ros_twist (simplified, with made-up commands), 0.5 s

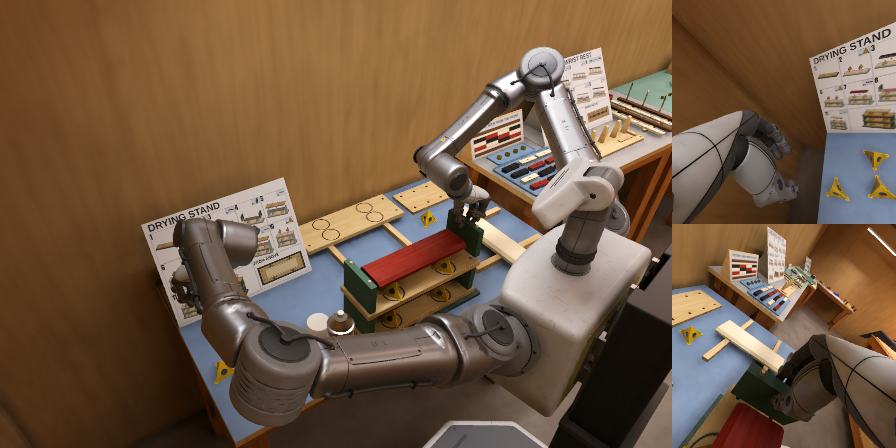R 395 -217 236, 0 -3 -100, -21 -98 3, 12, tips 16 36 134, 25 64 135, 7 64 135, -11 47 60. L 598 471 282, 0 -1 -100, -88 -48 0, 39, tips 14 -23 134, 26 -78 135, 7 -79 135, -10 -43 71. Base. Camera -141 785 1085, 57 -54 -62, -70 -72 -1

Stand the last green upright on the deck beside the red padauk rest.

right_twist: {linear: {x: 0.002, y: 0.001, z: -0.020}, angular: {x: 0.04, y: -0.03, z: 0.00}}
right_gripper: {position: 0.000}
right_thumb: {thumb_x: -0.002, thumb_y: -0.001, thumb_z: 0.000}
right_index: {index_x: 0.000, index_y: 0.000, index_z: 0.000}
right_middle: {middle_x: 0.000, middle_y: 0.000, middle_z: 0.000}
right_ring: {ring_x: 0.000, ring_y: 0.000, ring_z: 0.000}
left_twist: {linear: {x: 0.000, y: 0.000, z: 0.000}, angular: {x: 0.00, y: 0.00, z: 0.00}}
left_gripper: {position: 0.039}
left_thumb: {thumb_x: 0.000, thumb_y: 0.000, thumb_z: 0.000}
left_index: {index_x: 0.000, index_y: 0.000, index_z: 0.000}
left_middle: {middle_x: 0.000, middle_y: 0.000, middle_z: 0.000}
left_ring: {ring_x: 0.000, ring_y: 0.000, ring_z: 0.000}
cmd_vel: {linear: {x: 0.000, y: 0.000}, angular: {z: 0.000}}
